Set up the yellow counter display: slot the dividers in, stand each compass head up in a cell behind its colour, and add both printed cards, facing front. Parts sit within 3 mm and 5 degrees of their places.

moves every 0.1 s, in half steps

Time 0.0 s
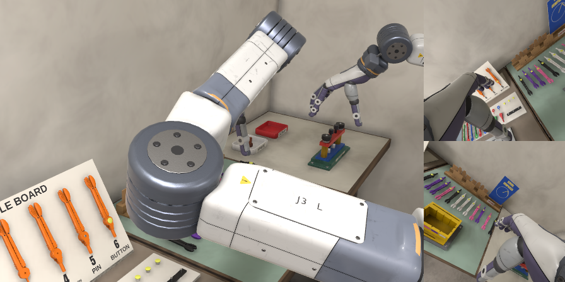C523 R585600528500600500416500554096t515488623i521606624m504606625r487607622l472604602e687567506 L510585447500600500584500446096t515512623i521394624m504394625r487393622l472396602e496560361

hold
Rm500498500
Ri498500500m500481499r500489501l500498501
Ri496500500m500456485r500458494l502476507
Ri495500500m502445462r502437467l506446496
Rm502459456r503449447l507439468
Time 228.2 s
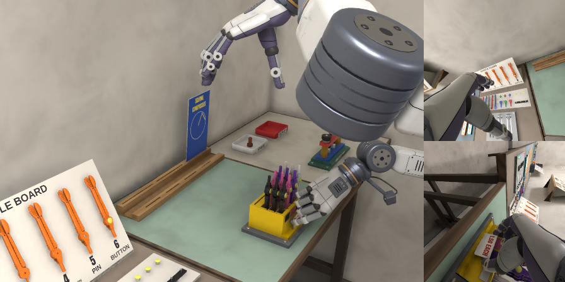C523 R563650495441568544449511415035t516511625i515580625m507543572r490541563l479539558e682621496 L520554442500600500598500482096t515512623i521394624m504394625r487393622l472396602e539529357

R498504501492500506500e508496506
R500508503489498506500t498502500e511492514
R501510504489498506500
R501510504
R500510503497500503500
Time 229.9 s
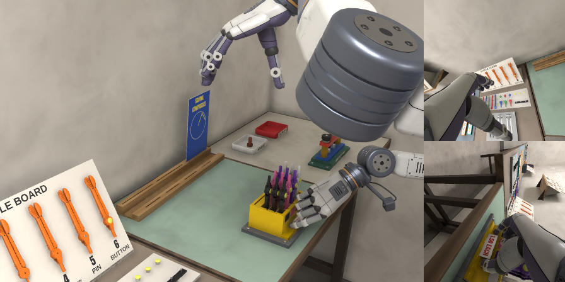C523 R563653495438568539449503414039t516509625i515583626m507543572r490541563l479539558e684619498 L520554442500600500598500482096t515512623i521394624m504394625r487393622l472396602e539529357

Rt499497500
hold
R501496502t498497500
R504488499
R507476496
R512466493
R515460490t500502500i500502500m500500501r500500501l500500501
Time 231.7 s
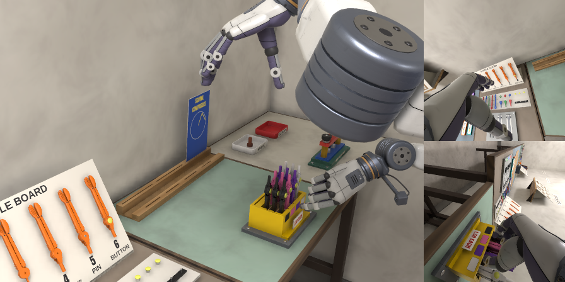C523 R567640494428553544449501414023t515519625i515572626m507543574r491540566l479539559e694612497 L520554442500600500598500482096t515512623i521394624m504394625r487393622l472396602e539529357

R511486520520500538500t501510500i500493500
R511484520519500539500t500502499i500496499
R509484521519498539500t500502499i500496499m500500499r500500499l500500499
R509484521522498539500t500502499i500497499m499500500r499500500l501500500
R509484521522500539500t500503500m500500499r499500499l500500499
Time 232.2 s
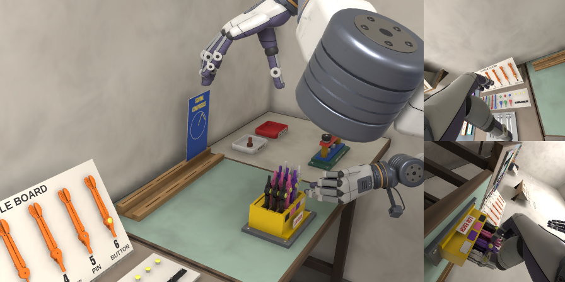C523 R569635500415520550449500414011t515527624i515562625m507543573r490540565l479539559e701603507 L520554442500600500598500482096t515512623i521394624m504394625r487393622l472396602e539529357

R508486519520500538500
R507488518519500539500m500500499r500501498l500500499
R504490515517498533500m500500499
R503494510514500527500
R502496506508500516500t500501500i500502501m500500502r500500502l500500502
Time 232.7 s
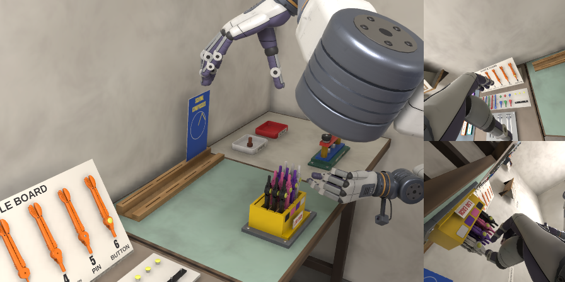C523 R571631504414487550450499413008t515529624i515562625m507543572r490541564l479539558e699602513 L520554442500600500598500482096t515512623i521394624m504394625r487393622l472396602e539529357

hold
hold
hold
R488500510
R475500517
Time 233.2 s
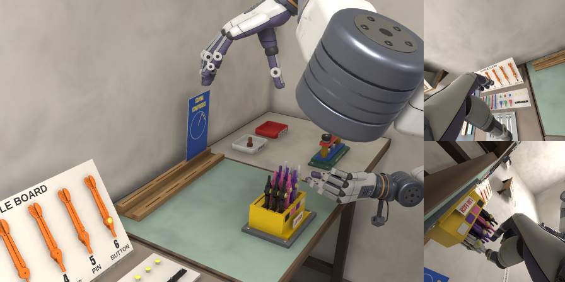C523 R570631505415484550450498413009t515530624i516564626m507543574r490541566l478539560e698603513 L520554442500600500598500482096t515512623i521394624m504394625r487393622l472396602e539529357

R471500521
R474502516
R480502514
R485500510
R489500506
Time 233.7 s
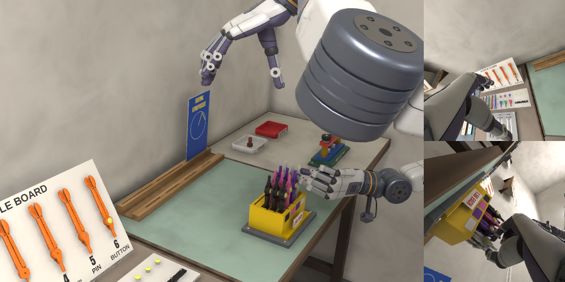C523 R565631508415484550450498413009t515530624i516564626m507543574r490541566l478539560e694606516 L520554442500600500598500482096t515512623i521394624m504394625r487393622l472396602e539529357

R493500504
hold
R498500501
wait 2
Rt500505500i500494500
hold
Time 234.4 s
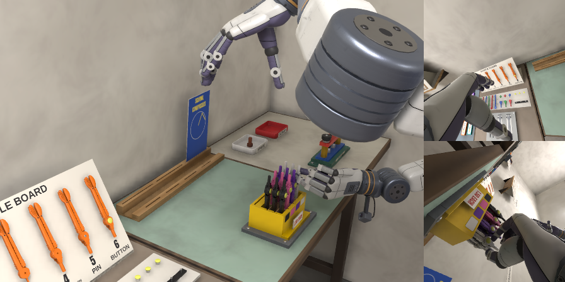C523 R564631509415484550450498413007t515531624i515563626m507543574r490541566l478539560e693606516 L520554442500600500598500482096t515512623i521394624m504394625r487393622l472396602e539529357

Ri501494500
Rt500504500i501493500
Rt500504500i501494500
Rt500501500i500497499
Rt500505498i501493497m500500499r500500499l501500498
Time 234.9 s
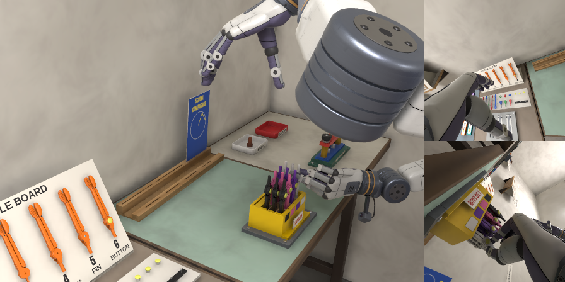C523 R564631509415484550450498413000t515534625i516556627m507543574r490541566l478539560e693606516 L520554442500600500598500482096t515512623i521394624m504394625r487393622l472396602e539529357

Rt500507497i501492496m500500497r500500497
Rt501510497i502491497l501500497
Rm500500497r500500497
R500498500m500500497r500500497l501500497
R500494500m500500497
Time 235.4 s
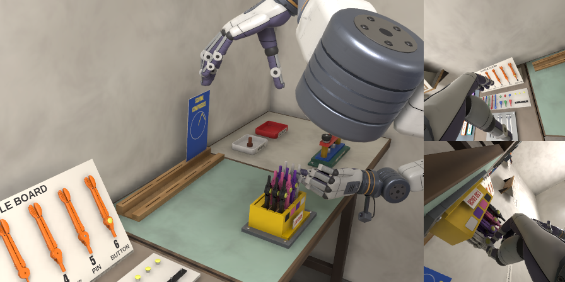C523 R564631509415484550450498413000t515536624i517556626m507543570r490540562l479539556e693606516 L520554442500600500598500482096t515512623i521394624m504394625r487393622l472396602e539529357

R500492500i501490497m500500497r500500497l500500498
R500492500m500500497l500500498
Rm500500497r500501497
hold
Rm500501498l500501499
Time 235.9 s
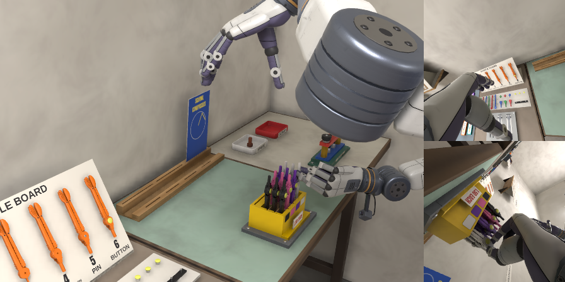C523 R564630509415484550450498413000t515535624i516555626m507544565r490541558l479540553e694606516 L520554442500600500598500482096t515512623i521394624m504394625r487393622l472396602e539529357

hold
Rm500501498r500501499l500501499
Rl501499501
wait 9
R500498497502502499500
R501498494500504497500
R501502494
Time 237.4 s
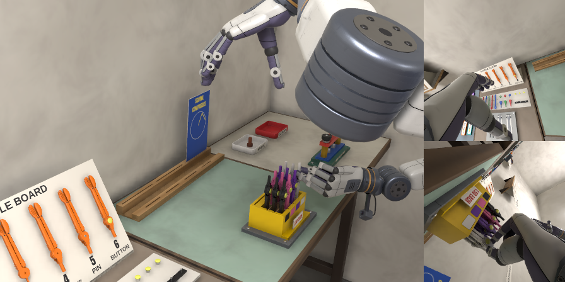C523 R564629508415484551449499414000t515535624i516555626m507545563r490542557l479539553e694606514 L520554442500600500598500482096t515512623i521394624m504394625r487393622l472396602e539529357

R500506497
R500508500
R500508500
hold
hold
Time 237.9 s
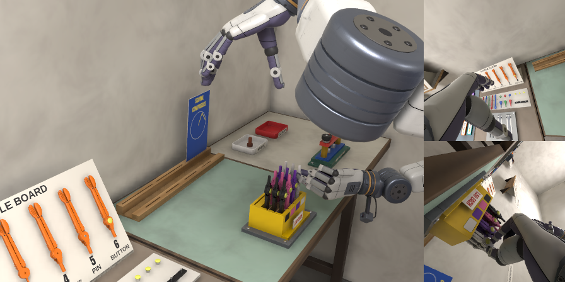C523 R564631508415485551448499414000t515535624i516555626m507545563r490542557l479539553e694607513 L520554442500600500598500482096t515512623i521394624m504394625r487393622l472396602e539529357

hold
Rt501504499i501495499
Rt499500500i500500501
Rt500498500i500502500
Rt500496500i499504499
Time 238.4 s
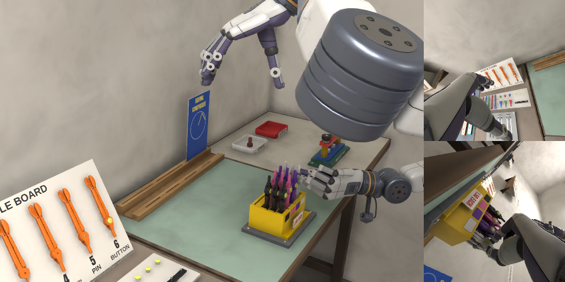C523 R564631508415485551448499414002t515533625i516556627m507545563r490542557l479539553e694607513 L520554442500600500598500482096t515512623i521394624m504394625r487393622l472396602e539529357

hold
hold
Rt500502500i500504500m500499504r500499502l500500502
Rt500502500i500502500r500497503
R509500495m500498505r500499506l500500504e506494501
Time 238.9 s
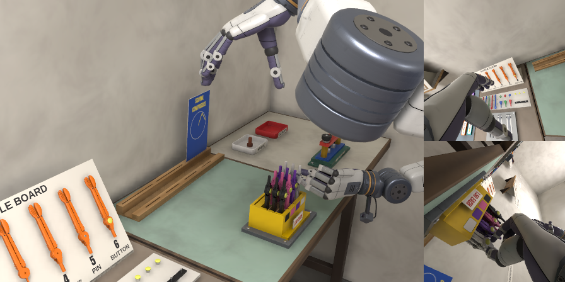C523 R564631508415485551448499414004t515533624i516561626m507544567r490540560l479539555e694607513 L520554442500600500598500482096t515512623i521394624m504394625r487393622l472396602e539529357

R525496487m500500506e519484495
R539490481r500500503l500500503e531476490
R542482482m499501504r500500502e537472488
R533482486r500500502l500500502e529476492
R516488495m500500502e515488496
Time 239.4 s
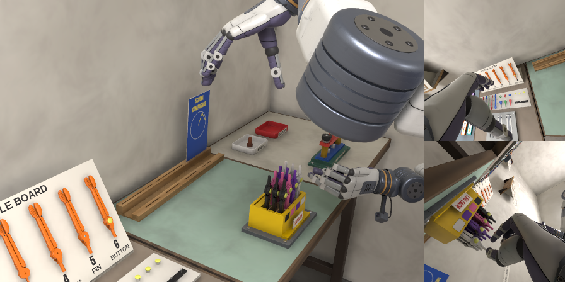C523 R572628504415485551449499414004t515533624i516561626m506544573r490540565l479539559e700602512 L520554442500600500598500482096t515512623i521394624m504394625r487393622l472396602e539529357

R504496499e504496499
Rm500500501
Rr500500501
hold
hold
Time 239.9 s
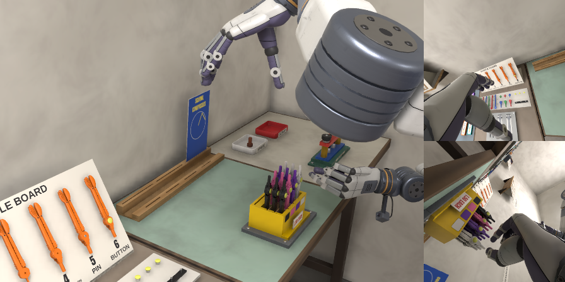C523 R572628504415485551448499414004t515533624i516561626m506544574r490540566l479539560e701601511 L520554442500600500598500482096t515512623i521394624m504394625r487393622l472396602e539529357

hold
R497492503487504497500t500498500i500501500
R497482505475508495500
R493472511465510495500
R490468516462508495500
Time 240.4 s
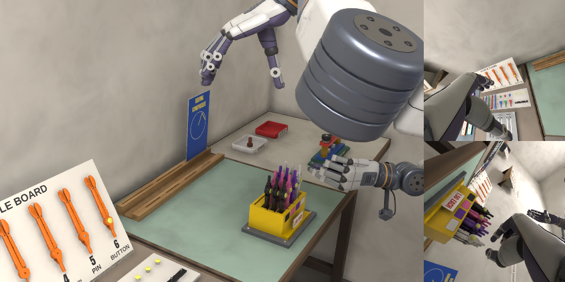C523 R571624506418496557444486418006t515531624i516562626m506544574r490540566l479539560e702601508 L520554442500600500598500482096t515512623i521394624m504394625r487393622l472396602e539529357

R483468524461506493500
R477468529460504492500
R471468537460504492500
R466468541460502492500
R458468547460502492500
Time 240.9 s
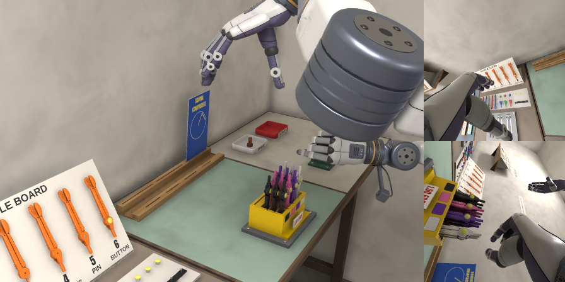C523 R565618514420521556440463429007t515531624i516562626m506544574r490540566l479539560e700604506 L520554442500600500598500482096t515512623i521394624m504394625r487393622l472396602e539529357

R455470552461500490500
R450472556461502490500
R448472560460502489500e432554496
R444474564460504489500e416562491
R441472566461504488500e402558503
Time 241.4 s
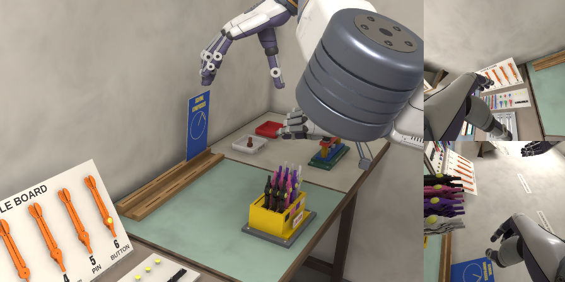C523 R552612528424545546435447445007t515531624i516562626m506544574r490540566l479539560e686616507 L520554442500600500598500482096t515512623i521394624m504394625r487393622l472396602e539529357

R436476567463504486500e389550513
R435478569465506485500e385538524
R434478571463510483500
R434478571463512483500
R433478573466514484500
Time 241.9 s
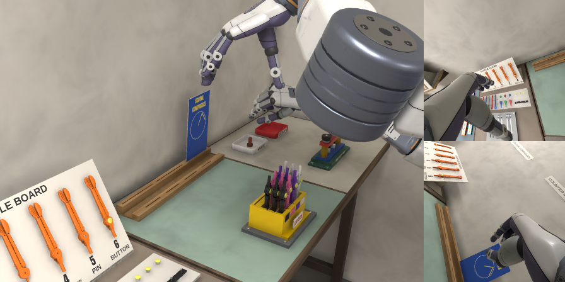C523 R537607545433567533426442467007t515531624i516562626m506544574r490540566l479539560e658624514 L520554442500600500598500482096t515512623i521394624m504394625r487393622l472396602e539529357

R432480571466516484500
R432482571466518484500
R433484570466520484500
R433484567469522484500e393472530
R435484566469522484500e397466525
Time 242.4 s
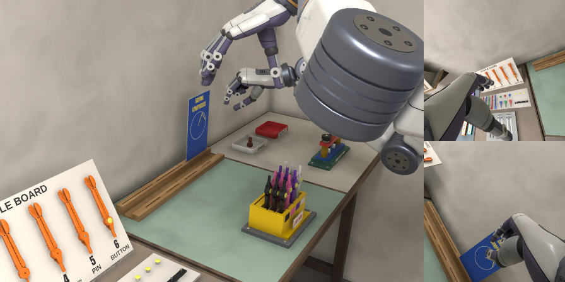C523 R521603562448583521415447496007t515531624i516562626m506544574r490540566l479539560e632620524 L520554442500600500598500482096t515512623i521394624m504394625r487393622l472396602e539529357

R438486563469524484500
R441488561467524485500
R443490560469526487500
R446490557469526487500
R452492552469524487500
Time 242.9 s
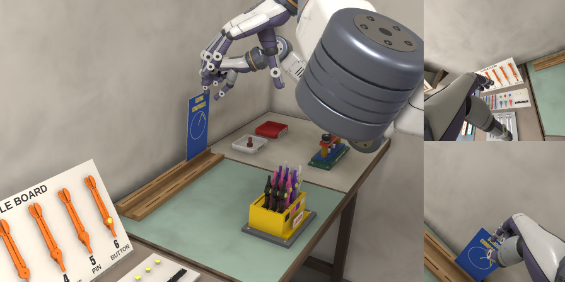C523 R508601577461592505412461527007t515531624i516562626m506544574r490540566l479539560e609608530 L520554442500600500598500482096t515512623i521394624m504394625r487393622l472396602e539529357

R455494547467524488500
R462496542467522491500
R467496535467522491500
R473498530468518492500
R481498524471516493500
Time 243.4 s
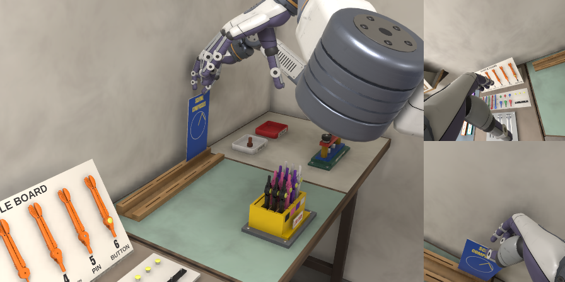C523 R500600585468593484416480551007t515531624i516562626m506544574r490540566l479539560e595595534 L520554442500600500598500482096t515512623i521394624m504394625r487393622l472396602e539529357

R489500514481510495500
hold
hold
hold
R506512498
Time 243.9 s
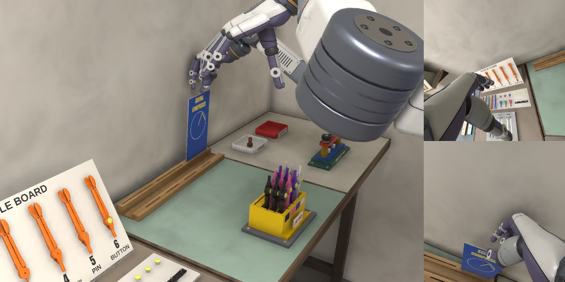C523 R499600586469593480418484554007t515531624i516562626m506544574r490540566l479539560e592591534 L520554442500600500598500482096t515512623i521394624m504394625r487393622l472396602e539529357

R512524496
R511530494
R506526498
R502518499
R500512500
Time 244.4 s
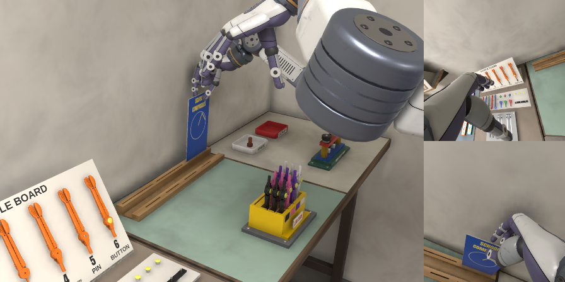C523 R501606585469593480418484554007t515531624i516562626m506544574r490540566l479539560e595594533 L520554442500600500598500482096t515512623i521394624m504394625r487393622l472396602e539529357

R499506498
R500502500
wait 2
R500500500t500506500i500494500
hold
Ri501493500
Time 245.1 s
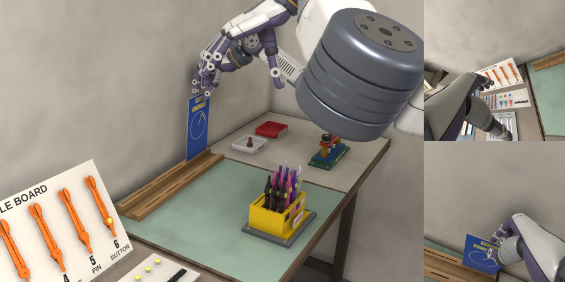C523 R500607585469593480418484554001t515535625i516558626m506544574r490540566l479539560e595595533 L520554442500600500598500482096t515512623i521394624m504394625r487393622l472396602e539529357

Rt500505500i501493500
Rt500505500
Rt500505500
Rt500502499i500496499
Rt500507497i501493497m500500498r500500498l500500498
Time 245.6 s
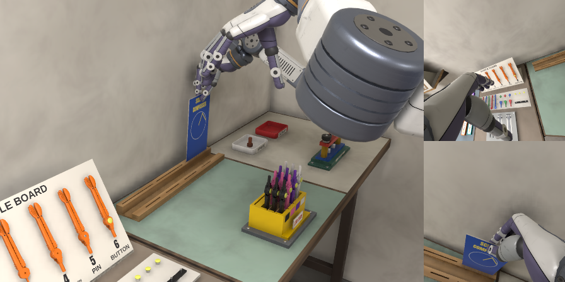C523 R500607585469593480418484554000t515538625i516552626m506544574r490540566l479539560e595595533 L520554442500600500598500482096t515512623i521394624m504394625r487393622l472396602e539529357

Rt501508497i502491497m500500497r500500497l501500497
Rt501509497m500500497
R500498500m500500497r500500497l501501497
R500496500m500500497r500500497
R500492500
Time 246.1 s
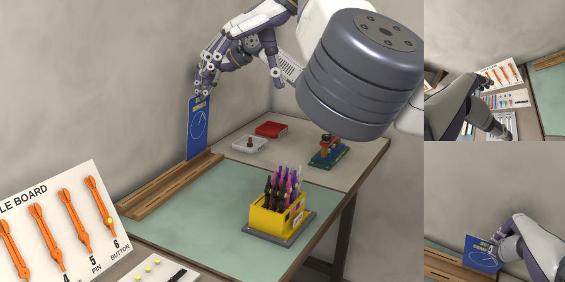C523 R500606585469593480418484554000t515539624i517552626m506544569r491540561l479540555e595595533 L520554442500600500598500482096t515512623i521394624m504394625r487393622l472396602e539529357

R500488500t500507498m500500497r499500497l500500498
R502484499
R502478496m500500497r500501498l500500498
R505474491
R510470484
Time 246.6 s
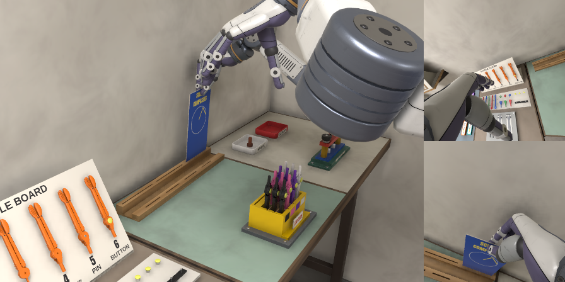C523 R501601584469593480418484554000t515539624i518551626m506544565r490541559l479540553e594594534 L520554442500600500598500482096t515512623i521394624m504394625r487393622l472396602e539529357

R517468473500502500500t501508497i500492497m500501499r499501499l500501499
R522468461499502498500
R531468446
R539468434497502497500
R545470422e516540472
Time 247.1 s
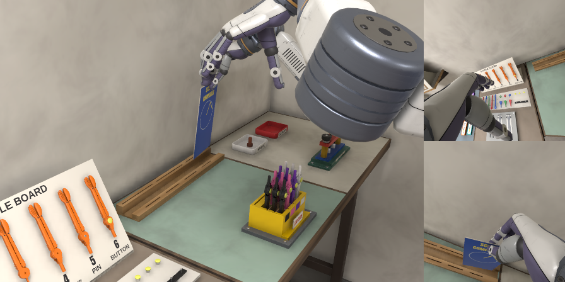C523 R508594572469593480419485556000t515539624i517551625m506545565r490542558l478541552e597600531 L520554442500600500598500482096t515512623i521394624m504394625r487393622l472396602e539529357

R549474414496504498500
R554480405496504498500
R559484398497504497500
R562486395497504497500
R562488393499504498500
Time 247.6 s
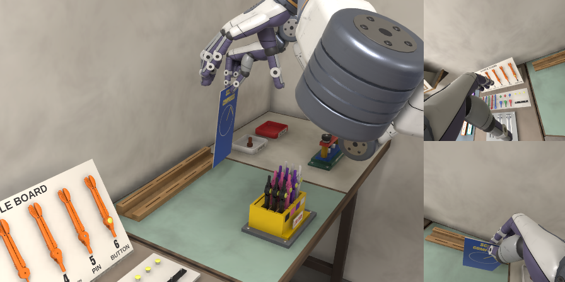C523 R520589551469593479420487559000t515539624i517551625m506545565r490542558l478541552e602610522 L520554442500600500598500482096t515512623i521394624m504394625r487393622l472396602e539529357

R562492393499506498500
R559494395500506500500
R557496399500506500500
R554496405500504500500
R550498413502504499500
